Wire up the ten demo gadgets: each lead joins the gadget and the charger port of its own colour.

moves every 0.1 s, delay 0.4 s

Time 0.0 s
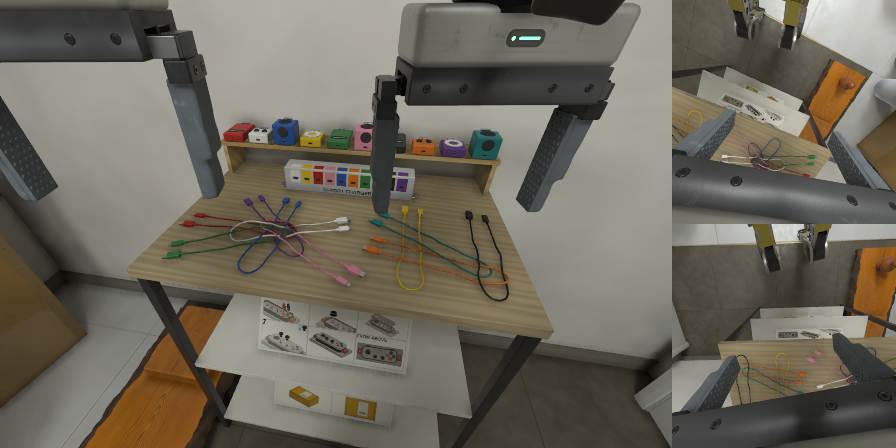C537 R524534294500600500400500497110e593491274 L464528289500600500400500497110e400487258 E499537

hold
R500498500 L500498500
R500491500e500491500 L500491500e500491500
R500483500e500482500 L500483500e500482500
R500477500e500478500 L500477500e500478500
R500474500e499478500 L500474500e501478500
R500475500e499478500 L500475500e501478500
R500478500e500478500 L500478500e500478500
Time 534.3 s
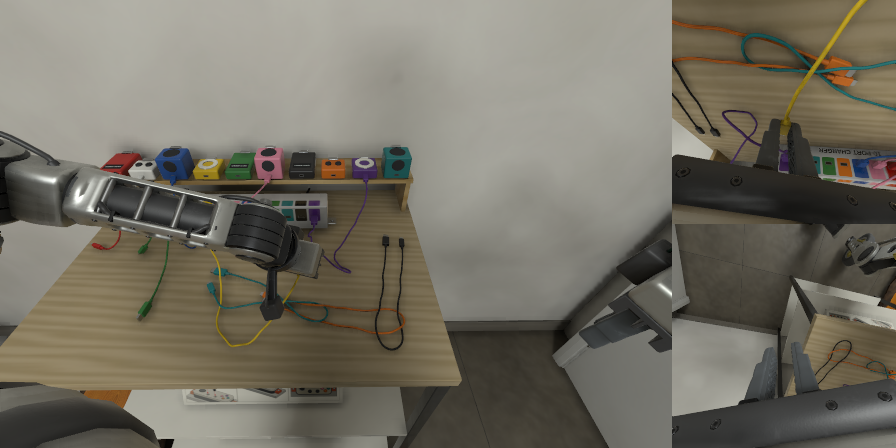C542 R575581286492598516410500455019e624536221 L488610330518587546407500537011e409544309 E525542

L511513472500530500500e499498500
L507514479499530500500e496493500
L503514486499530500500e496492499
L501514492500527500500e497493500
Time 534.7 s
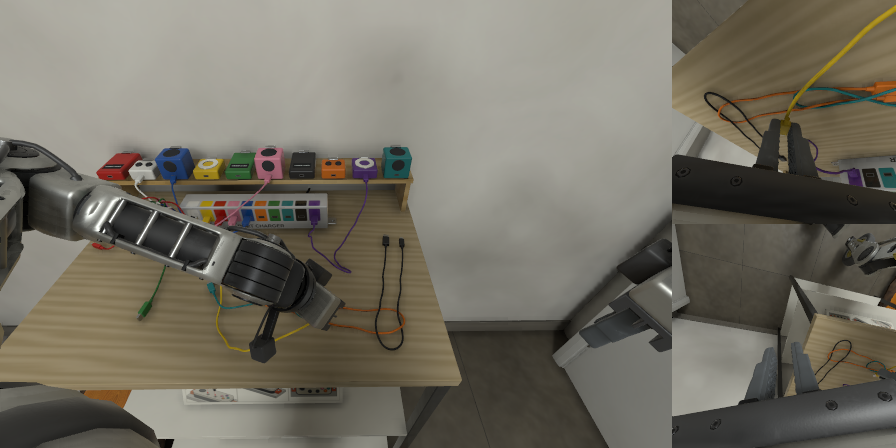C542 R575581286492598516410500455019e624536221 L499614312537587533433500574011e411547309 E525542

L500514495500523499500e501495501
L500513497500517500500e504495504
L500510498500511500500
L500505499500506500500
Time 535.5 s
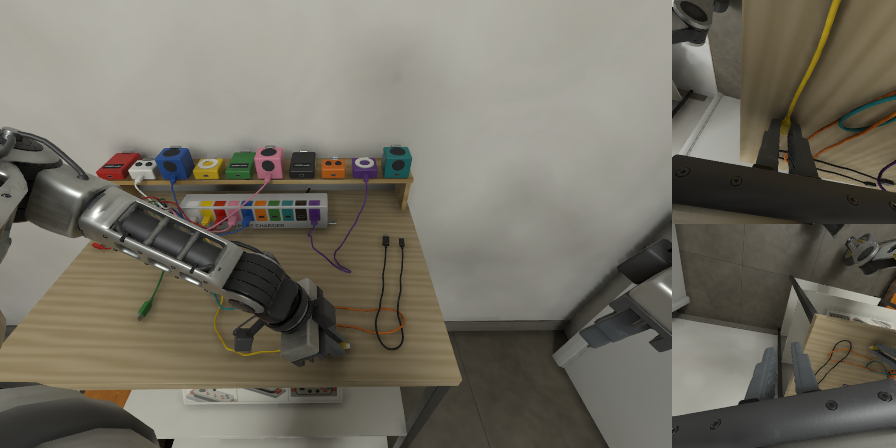C542 R575580286492598516410500455019e624536221 L502625302550587503494501600011e411543310 E525542

L500500500
L500496500
L500486501
L500475504500498500500
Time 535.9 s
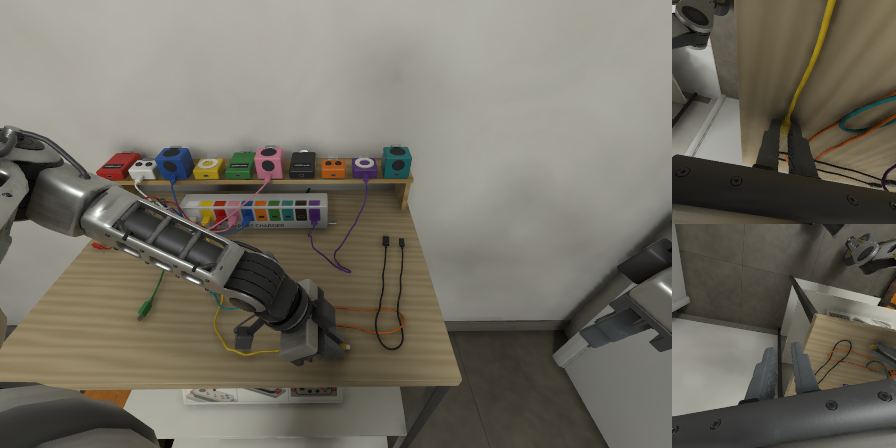C542 R575580286492598516410500455019e624536221 L502625302550587502495501600029e411543310 E525542

L499470512500487500500
L498471518500476501500
L497477522500468501500
L497483523500465500500
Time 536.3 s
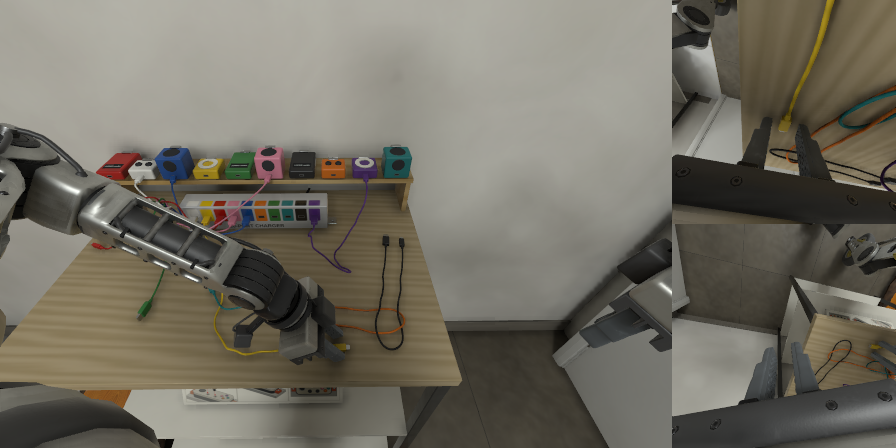C542 R575580286492598516410500455019e624536221 L502621303550587502495501600029e410540310 E525542

L496488523500464500500e510503506
L495491523500464500500e514502509
L492493522501464500500e514504509
L488494521501464500500e515504508
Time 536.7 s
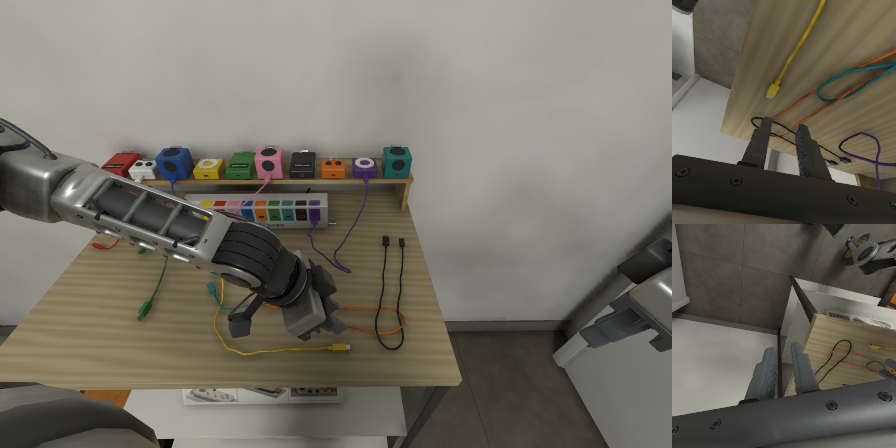C542 R575580286492598516410500455019e624536221 L500609311545587520458500591029e408540309 E525542

L484494519500464500500
L480493518500464500500
L475493517500464500500
L472493516500464500500
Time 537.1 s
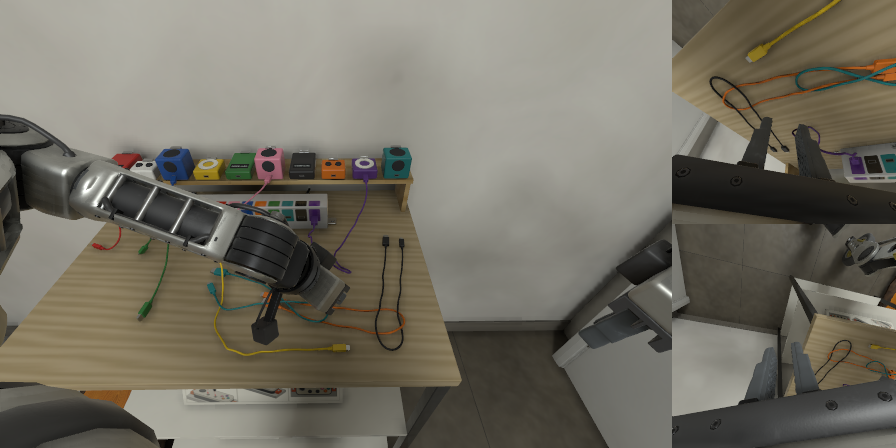C542 R575581286492598516410500455019e624536221 L497606320528587541418500557029e414541312 E525542

L468494516500464501500e500496501
L463494516500464501500
L458493516501464501500
L454493516501464500500
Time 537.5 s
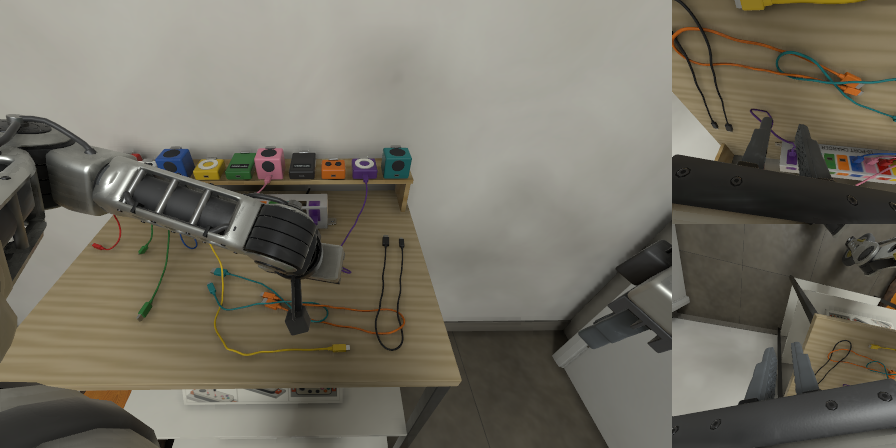C542 R575581286492598516410500455019e624536221 L488603328503587549400500506029e416542313 E525542

L452494516500464500500
L452496515500464500500
L454498513500465501500
L457501511500466501500
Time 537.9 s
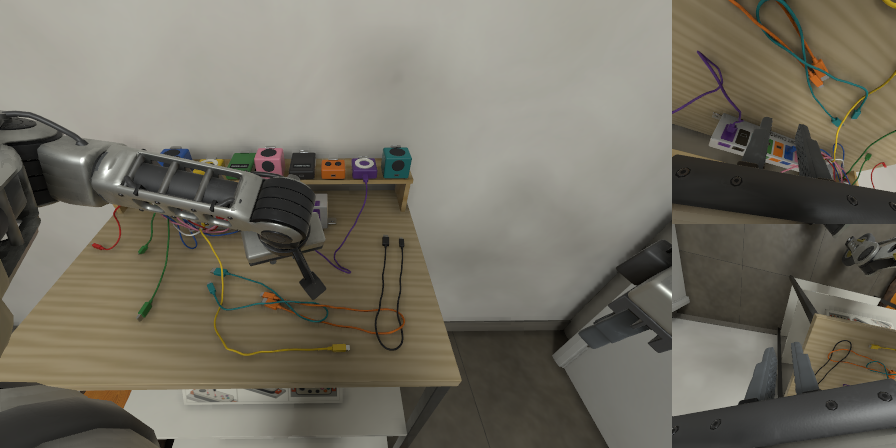C542 R575581286492598516410500455019e624536221 L471600335476587544411499454029e412541311 E525542

L463507510500472500500e492496494
L470513509500480500500e494499495
L481515506501489500500e497502497
L491515503
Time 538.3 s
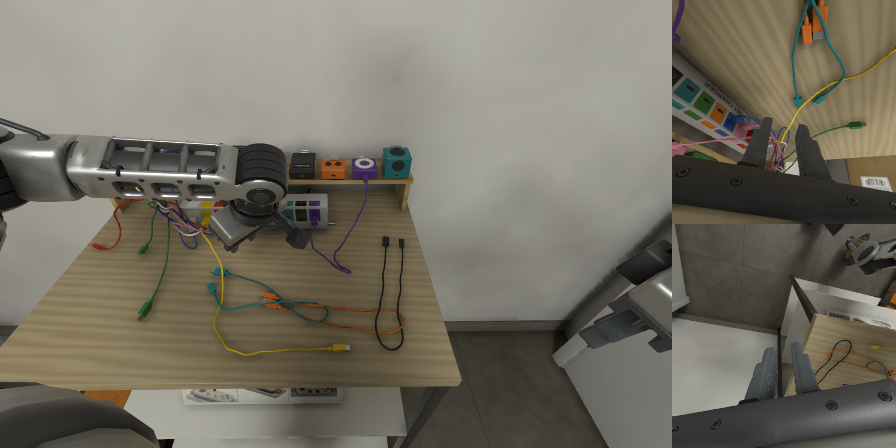C542 R575581286492598516410500455019e624536221 L451599341457587526447499415029e405540307 E525542

L497508501
hold
hold
hold
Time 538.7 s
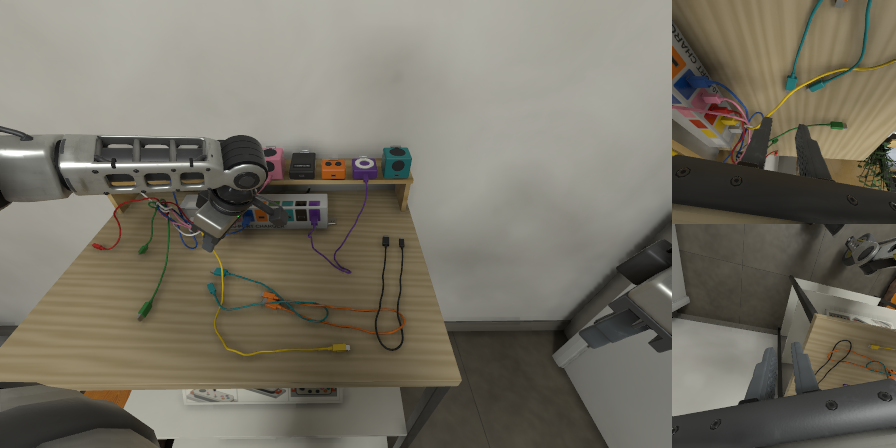C542 R575581286492598516410500455019e624536221 L440604344452587514471499404029e403540305 E525542

L507501499500500501495
L514502497
L521505495500498500500
L524509494500497500500
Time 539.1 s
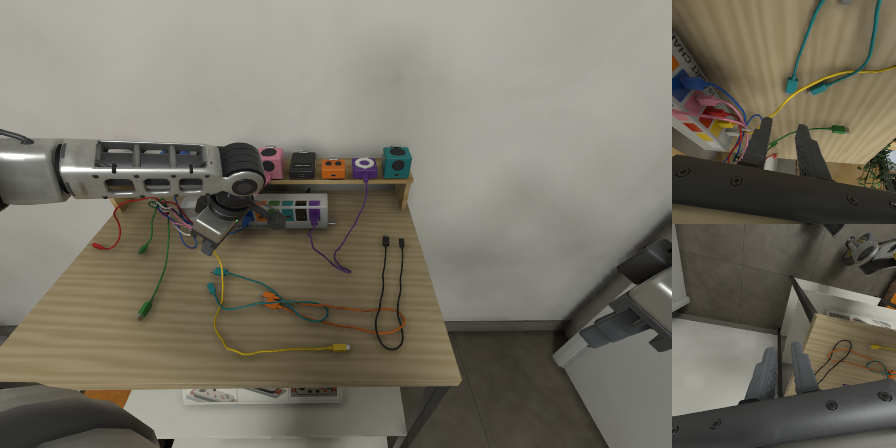C542 R575581286492598516410500455019e624536221 L439605344452587514471500404029e403540305 E525542

L520516495500496500500
L512523497500495499500
L501527499500495499500
L494527500500497500500
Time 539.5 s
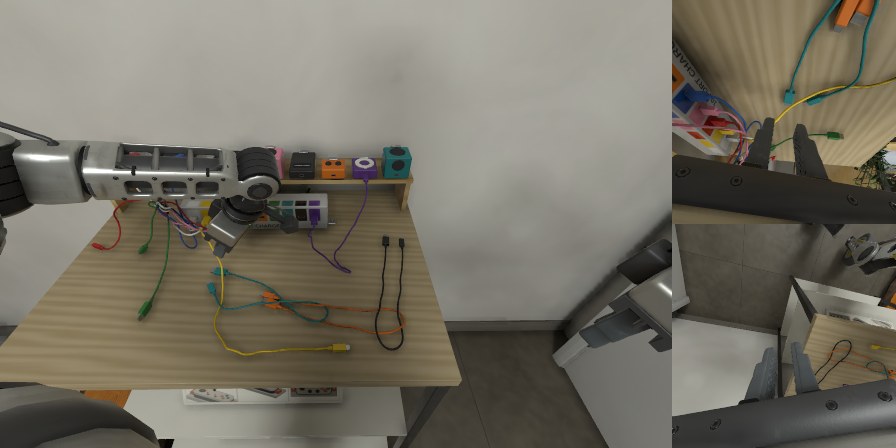C542 R575581286492598516410500455019e624536221 L447607342451586513473500404024e409542309 E525542

L491524501
L491520502500499500500
L492515501
L494510501
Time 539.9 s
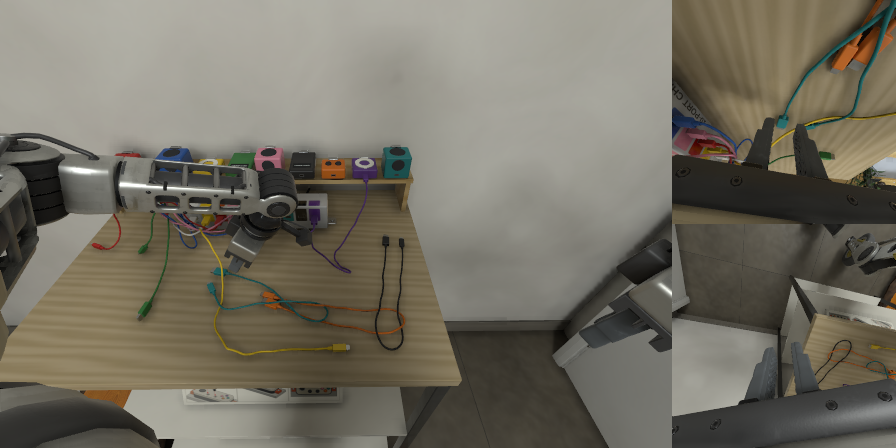C542 R575581286492598516410500455019e624536221 L449618342450586510480500402024e413547311 E525542

L490504502
L484501504
L481501504
L483501503
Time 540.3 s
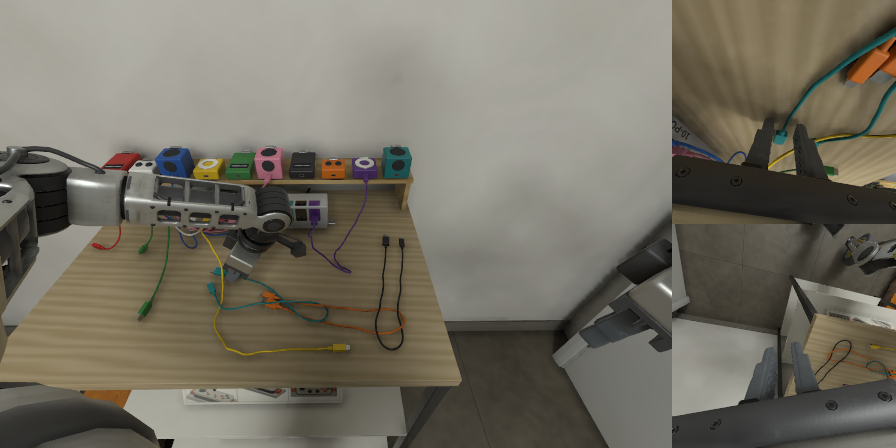C542 R575581286492598516410500455019e624536221 L446625342450586509480499402024e412550310 E525542

L490501502
L496501501
hold
hold
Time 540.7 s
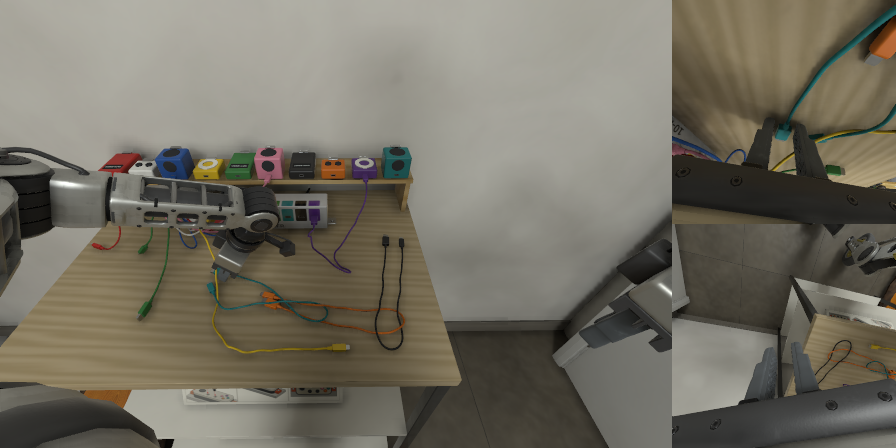C542 R575581286492598516410500455019e624536221 L439625343451586510480500402024e408548307 E525542

L499501500500500500476
hold
L499501500
hold
hold
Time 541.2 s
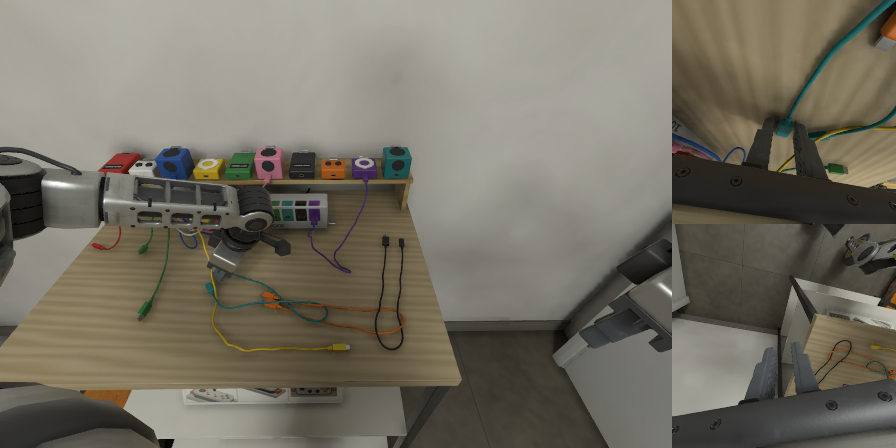C542 R575581286492598516410500455019e624536221 L439625344451586510480500402015e408548307 E525542

hold
L511498504e510499507
L523495509500503500500e518500512
L531491515500515500500e518499512
L530489517500527500500
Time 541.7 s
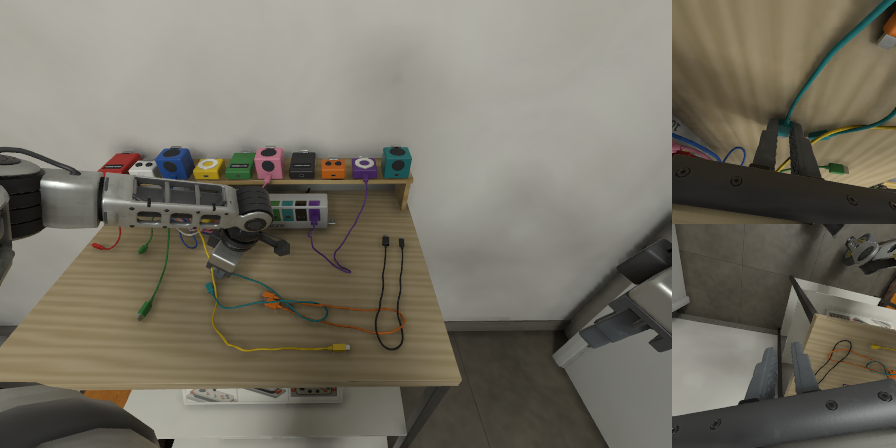C542 R575581286492598516410500455019e624536221 L438625344451586510480500402015e408548307 E525542

L527488517500533500500
L523489515500534500500
L519492512500533500500
L517493510500533499500
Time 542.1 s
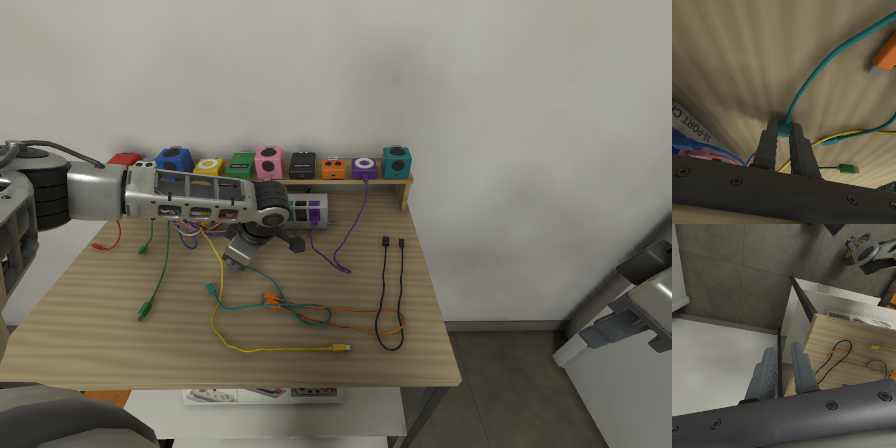C542 R575581286492598516410500455019e624536221 L449622349453586519460499408015e414547311 E525542

L517494509500533499500e491491496
L517494509500533500500
L519494510500533500500
L519495512500532500500
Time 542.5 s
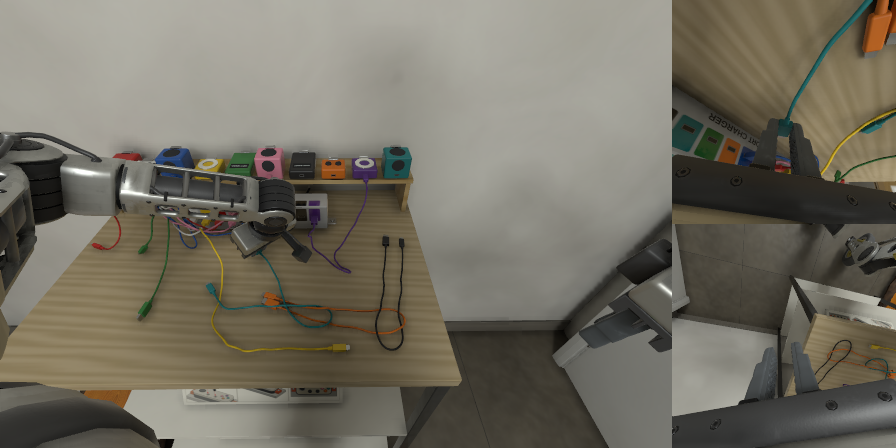C542 R575581286492598516410500455019e624536221 L458618355469586539421499439015e412545310 E525542

L518498519500525500500
L516503525500516500500
L512505524500508500500
L506505517
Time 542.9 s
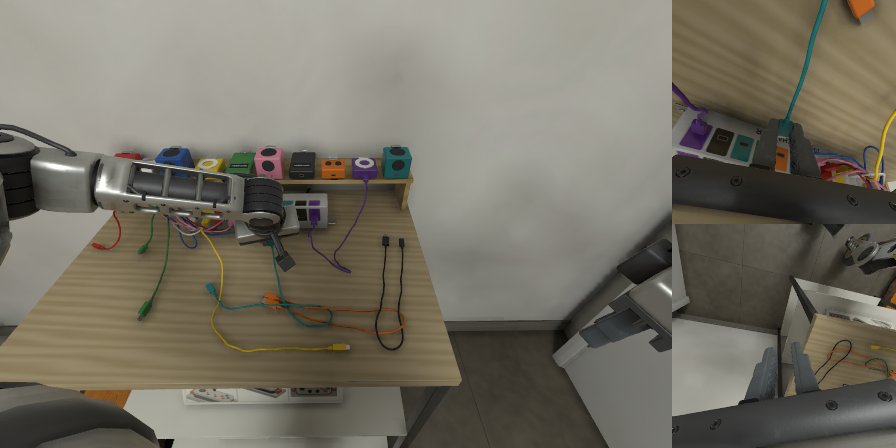C542 R575581286492598516410500455019e624536221 L466615359491586550401499483015e408542308 E525542

L502502508
hold
L500500500
hold
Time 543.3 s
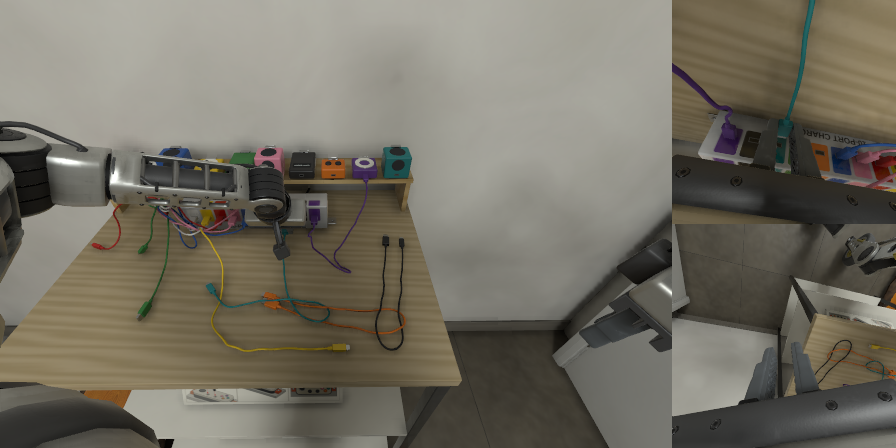C542 R575581286492598516410500455019e624536221 L471617369499587550400499499015e412543311 E525542

L500500501
L499498505
L498497509
L499498509
L500499507e504496503
L500499507
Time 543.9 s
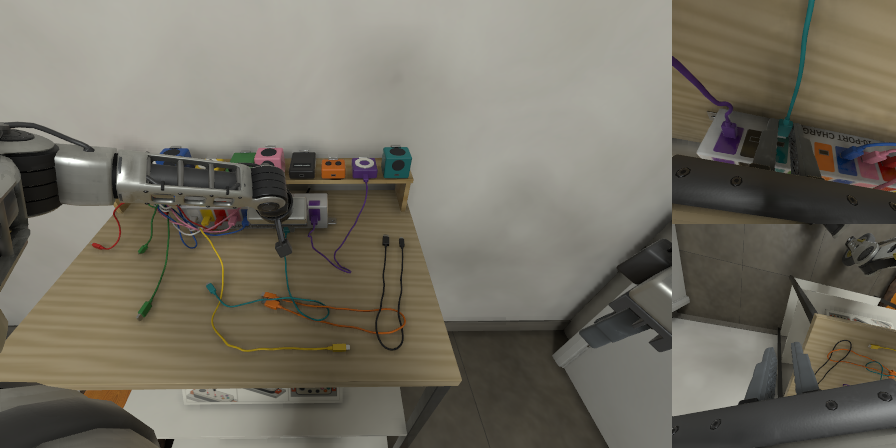C542 R575581286492598516410500455019e624536221 L471617369499586550400499498015e412543311 E525542

L499500508
L499500511
L499500514
L499500515
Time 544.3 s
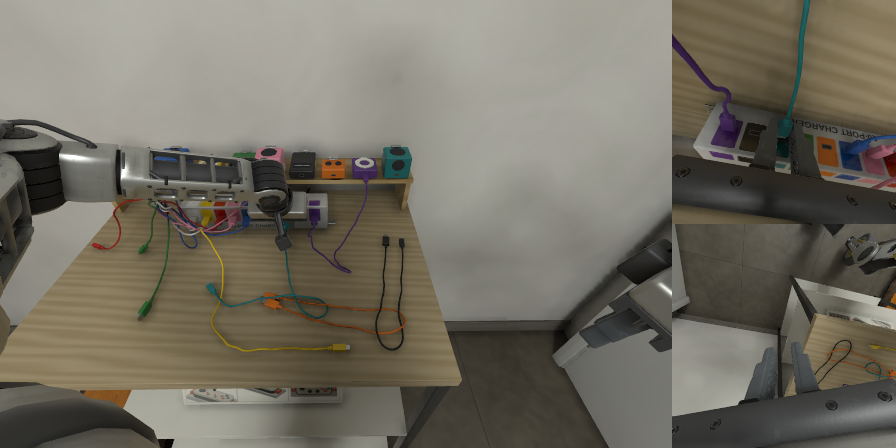C542 R575581286492598516410500455019e624536221 L471616373499587550400499498015e414542312 E525542

L499500514
hold
hold
hold
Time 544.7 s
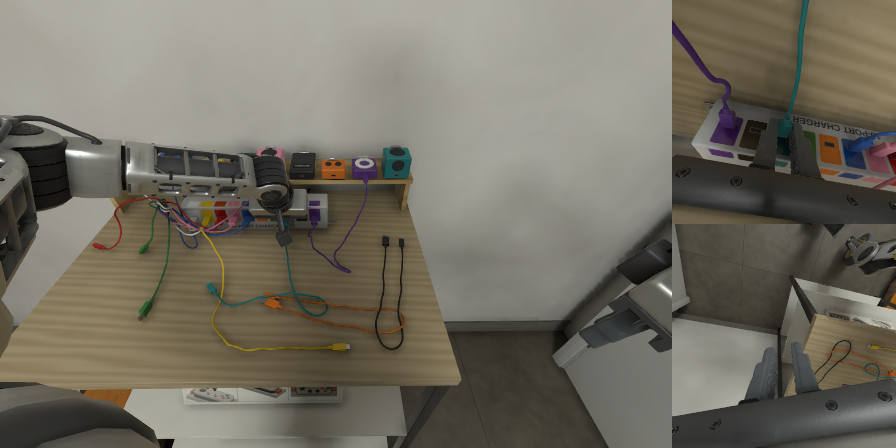C542 R575581286492598516410500455019e624536222 L471616375499587549400499499015e415542313 E525542

L499501507
L499502501
L499502500
L499502499
L499502499
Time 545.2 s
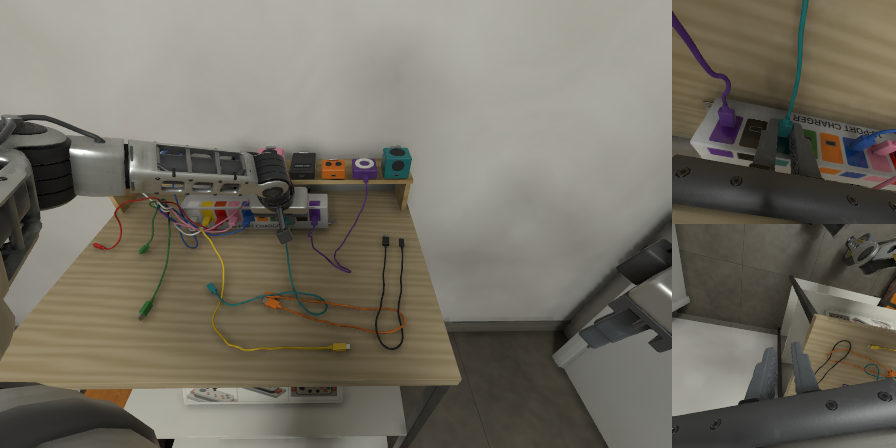C542 R575581286492598516410500455019e624536222 L471616376498588548400499499015e415542314 E525542

hold
hold
L499502500499500500510
L499502501499500500509
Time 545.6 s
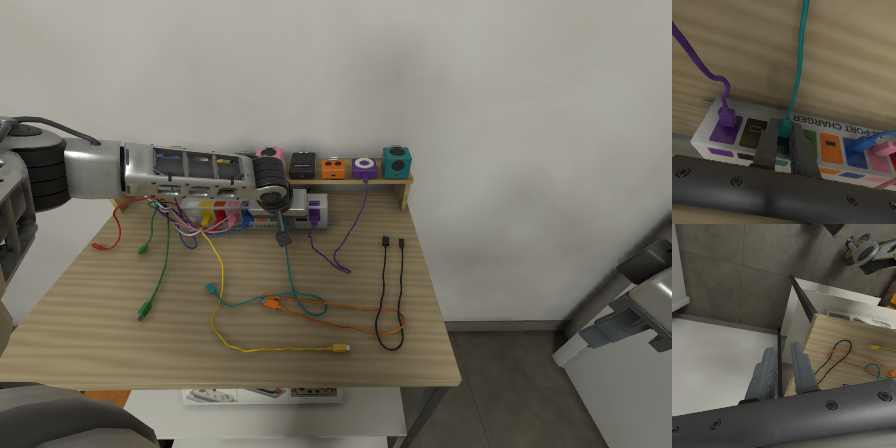C542 R575581286492598516410500455019e624536221 L471616375499586550400500499015e414542312 E525542

L499500501
L500495498
L501487493
L502479488
L503468482
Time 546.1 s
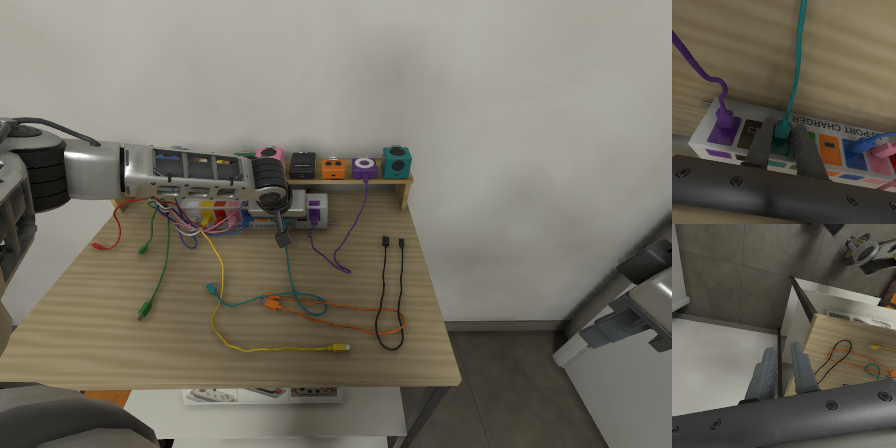C542 R575581286492598516410500455019e624536221 L471617375499587550400500499024e414542312 E525542

L507459478500502500500
L518460478500503500500
L529467480500504500500e509487507
L542479486499505500500
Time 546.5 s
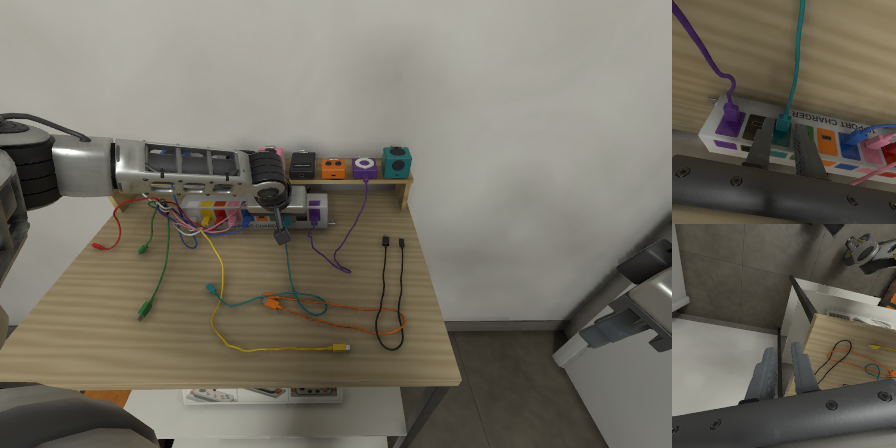C542 R575581286492598516410500455019e624536221 L471610371499587550400500499024e411539310 E525542

L550489492499506501500
L553494495500506500500
L553496496500505500500
L553499500500504500500e547498515
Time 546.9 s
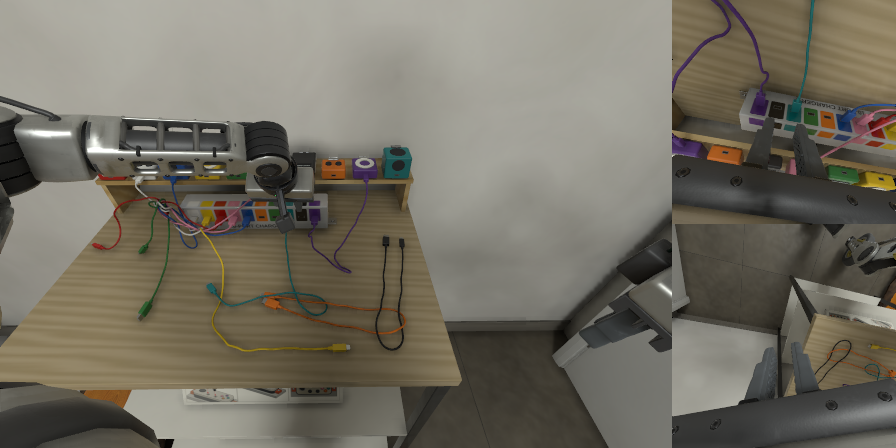C542 R575581286492598516410500455019e624536221 L481594362502586550400500504024e414535313 E525542

L553503505500504500500
L551508510500504500500
L547515511
L536522512500501499500
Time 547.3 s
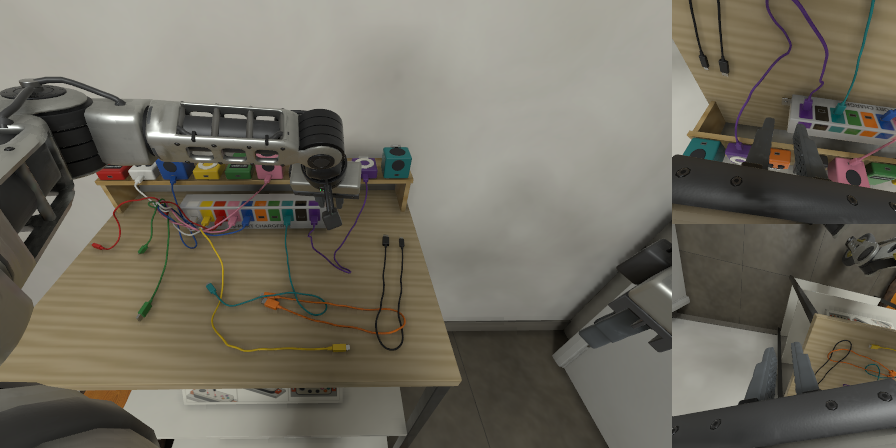C542 R575581286492598516410500455019e624536221 L503592360505587549401499512024e433535321 E525542

L524527512500501499500
L512525510
L504518506
L500509503
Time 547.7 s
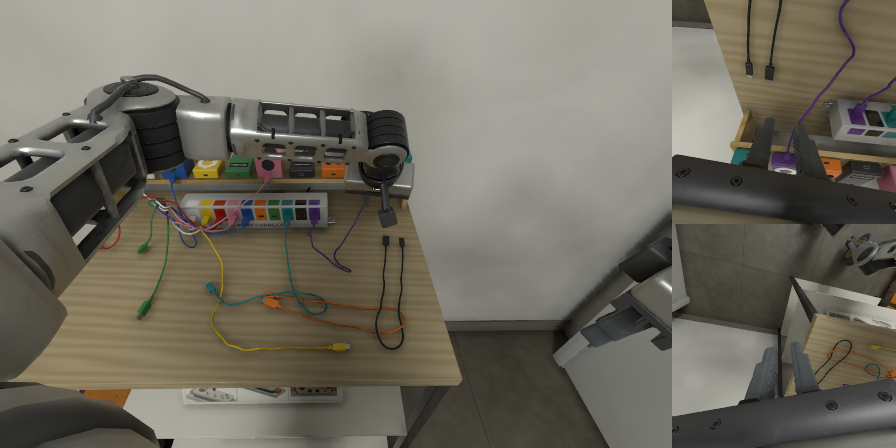C542 R575580286492598516410500455019e624536221 L525596364507587549401499516024e452538323 E525542

L500503501
hold
hold
L500508499500499500500
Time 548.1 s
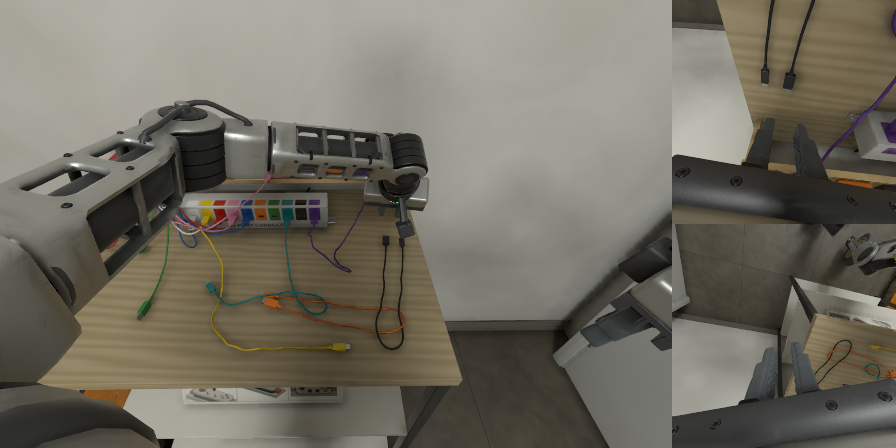C542 R575580286492598516410500455019e624536221 L529605368508587548401499516024e457542322 E525542

L500517498501498500500
L500527498501497500500e507510497
L499532499501496500500
L499531499
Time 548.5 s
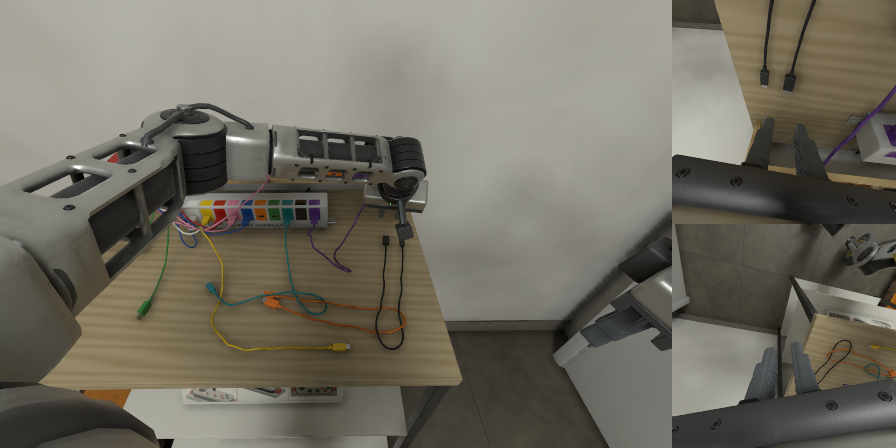C542 R575580286492598516410500455019e624536221 L529606368508587549401500516024e457543322 E525542

L499528499500499500500
L499520500500499500500
L500513500
hold
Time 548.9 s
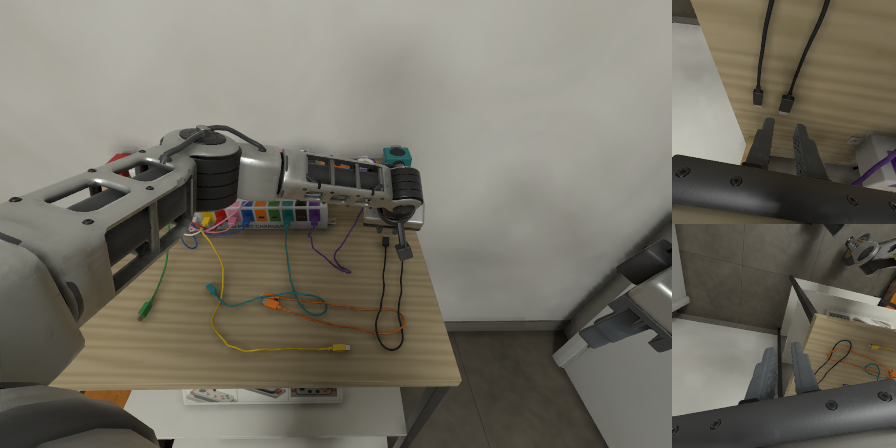C542 R575581286492598516410500455019e624536221 L529620367505586550401499512024e461550320 E525542

L500504500
hold
hold
L500504500499500500477
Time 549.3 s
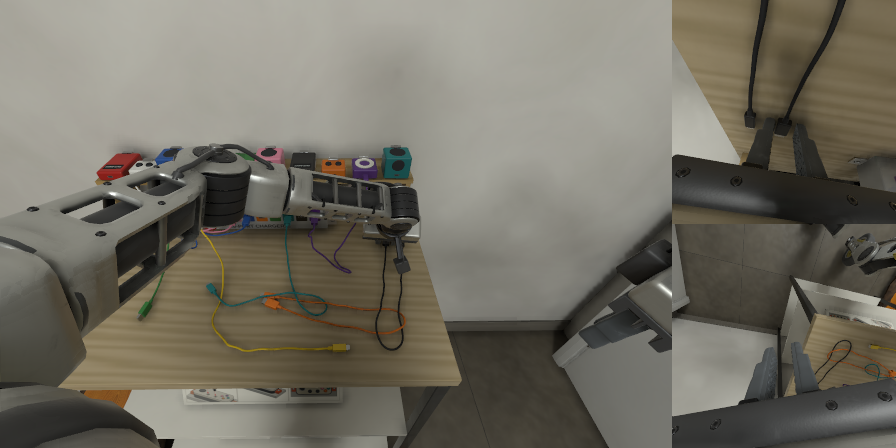C542 R575581286492598516410500455019e624536221 L529625367505586550401500511024e462553319 E525542

hold
hold
hold
hold
hold
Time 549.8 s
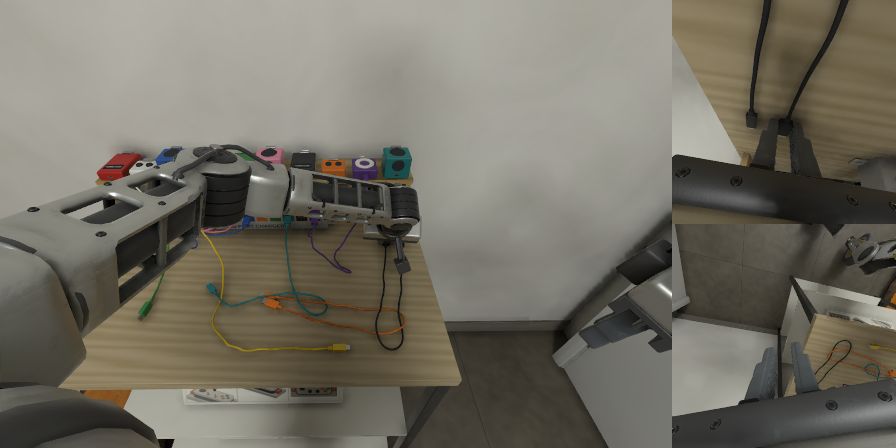C542 R575581286492598516410500455019e624536221 L529625367505586550401500511015e462553319 E525542

L499493495
L498482488
L497469480e486483506
L494463472500499500500e483480506
L488463468e480481505
L481468468500498501500e478482504
L470476474500497501500
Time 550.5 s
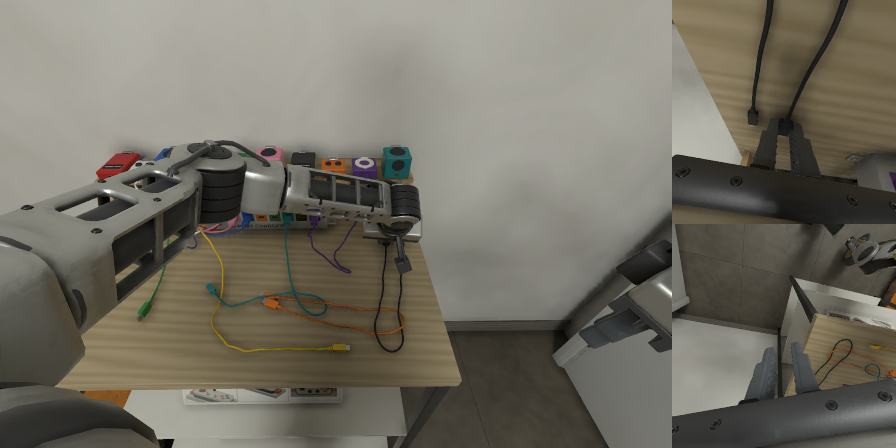C542 R575581286492598516410500455019e624536221 L529620363505587550401500511015e458549320 E525542

L460485482500497500500
L453493490499497500500
L450499495499496500500
L449502498500496501500e454496489
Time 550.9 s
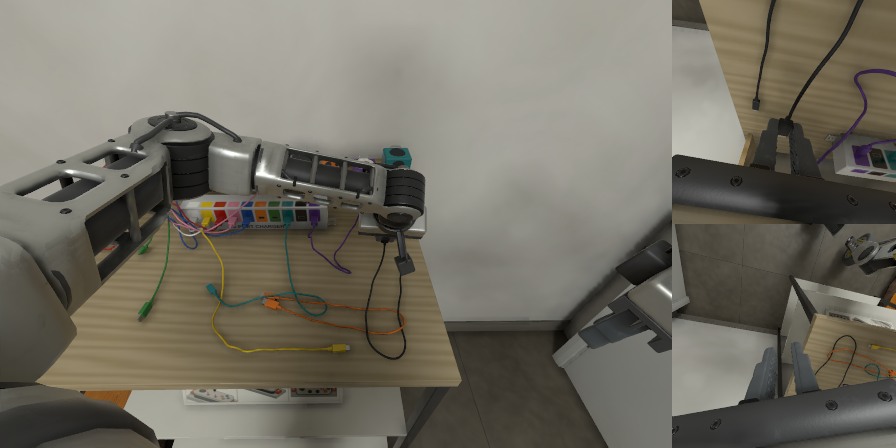C542 R575581286492598516410500455019e624536221 L523605350504586550400500509015e448542322 E525542

L449503500500497501500e456494486
L453507509500497500500e459496484
L459513520500497500500e468500485
L469519531500497501500e483503491
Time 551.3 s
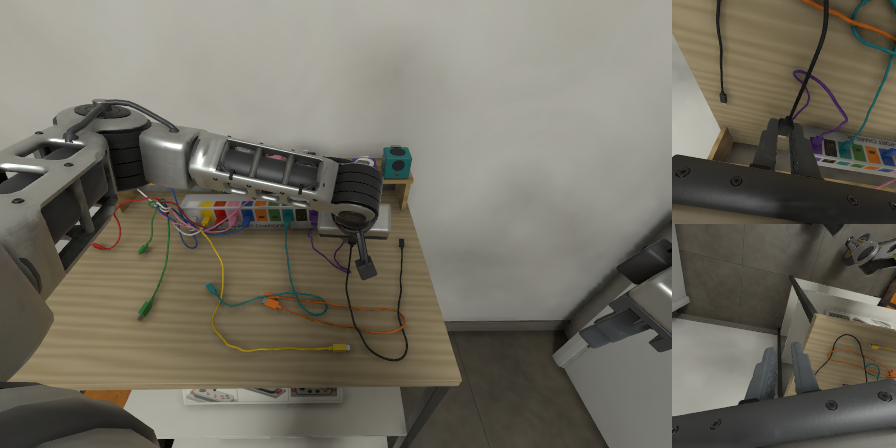C542 R575581286492598516410500455019e624536221 L503603346502586550400500504015e428540319 E525542

L480522538e496506497
L490521538500499500500e505506502
L496518533e511505505
L500514524
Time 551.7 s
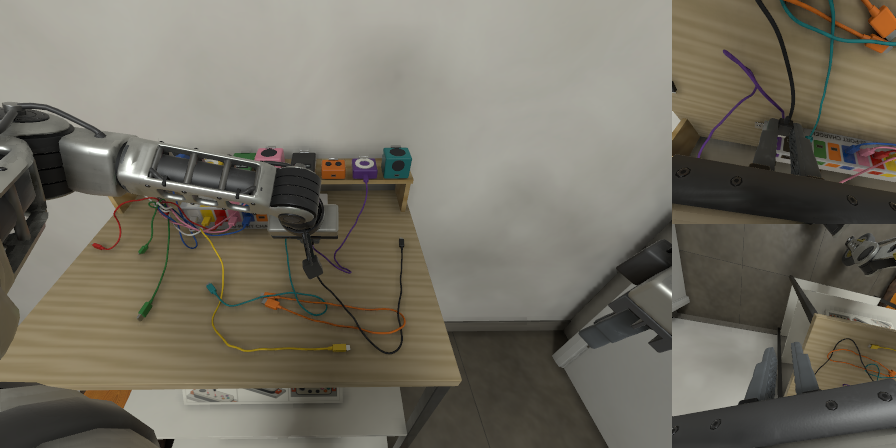C542 R575581286492598516410500455019e624536221 L483607352499586550400500500015e415540313 E525542

L501510515
L501504508
hold
hold
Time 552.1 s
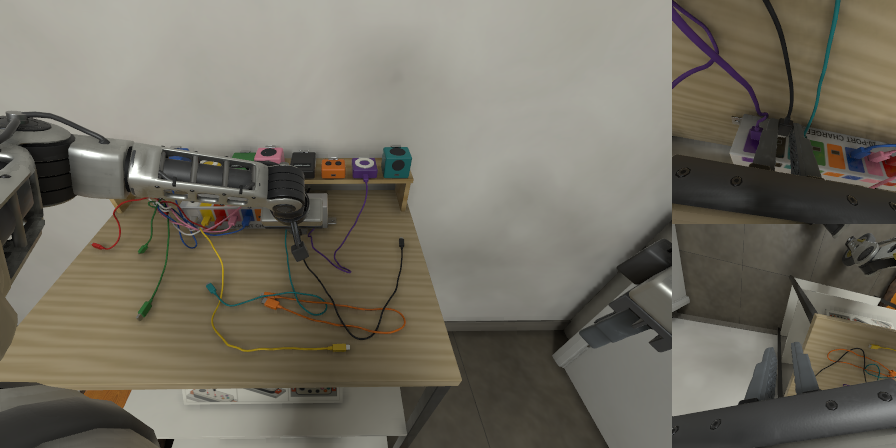C542 R575581286492598516410500455019e624536221 L479616367498587550400499498015e418542314 E525542

hold
L499498504
L498496509
L499497510
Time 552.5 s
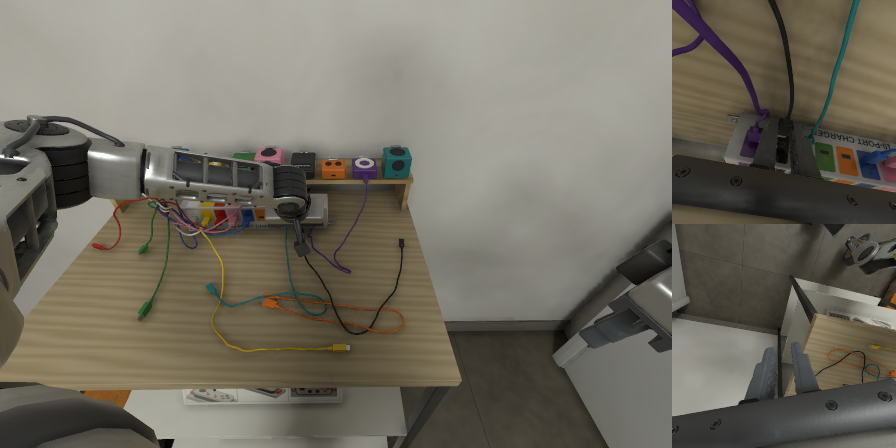C542 R575581286492598516410500455019e624536221 L480617370499586550400499498015e419543315 E525542

L499499508
L500500507
L500500508
L500500510
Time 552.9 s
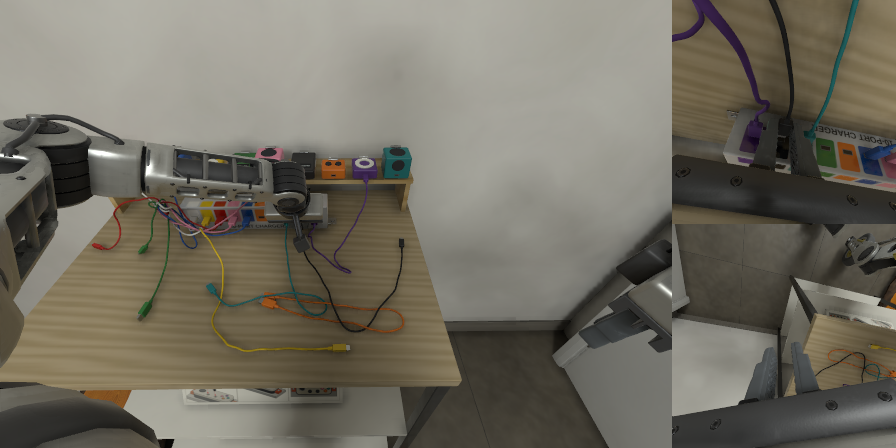C542 R575581286492598516410500455019e624536221 L479616373498586550400499498015e420543315 E525542

L500500513
L499501513
L499501512
hold
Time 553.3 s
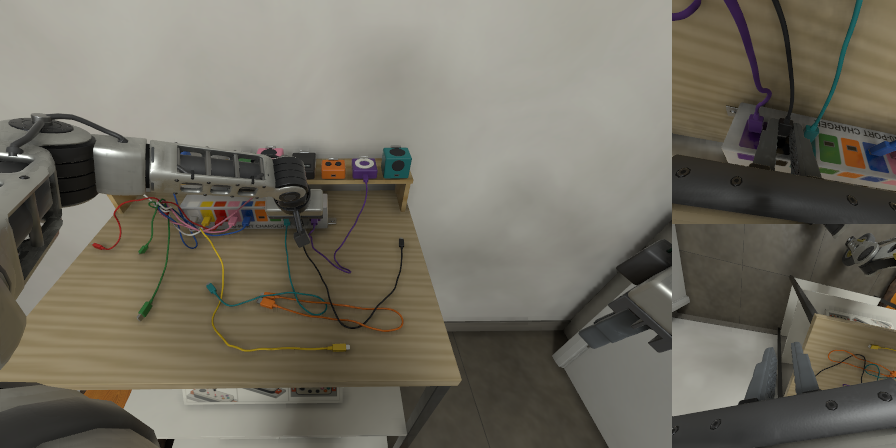C542 R575581286492598516410500455019e624536221 L479616375498587549400499498015e421543316 E525542

hold
hold
L499502507
L499502502
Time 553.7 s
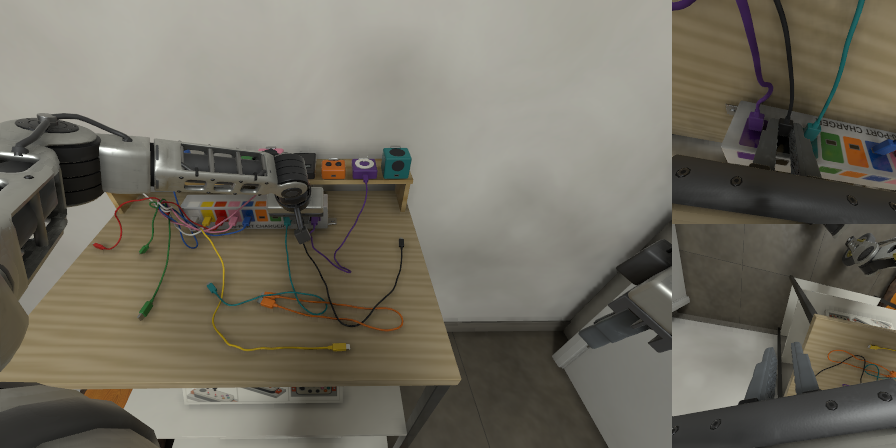C542 R575581286492598516410500455019e624536222 L479616376498587548400499498015e422543317 E525542

L499503500
L499503499
hold
L499502499
hold
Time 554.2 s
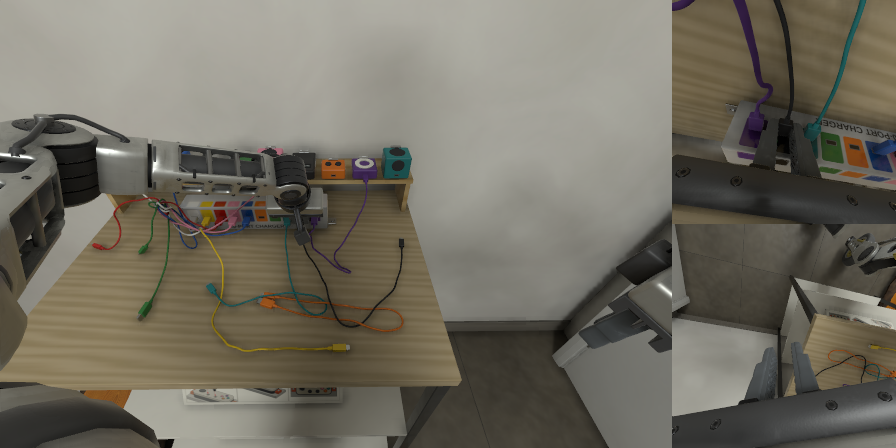C542 R575581286492598516410500455019e624536221 L479616375499586550400499498015e421543316 E525542

hold
L499503500499500500510
L499502501
L499500501
L500496498
L500488493
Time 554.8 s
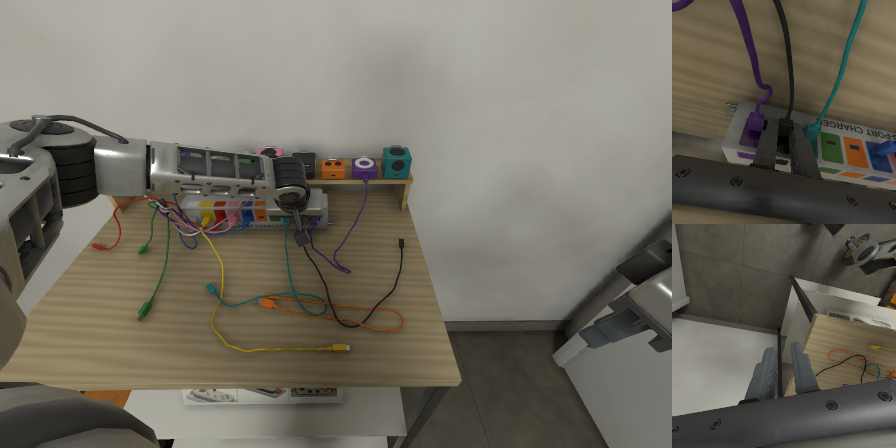C542 R575581286492598516410500455019e624536221 L479616375499586550400500498022e420543315 E525542

L502480487
L505469481
L509462477500501500500e492483498
L518462477500503500500
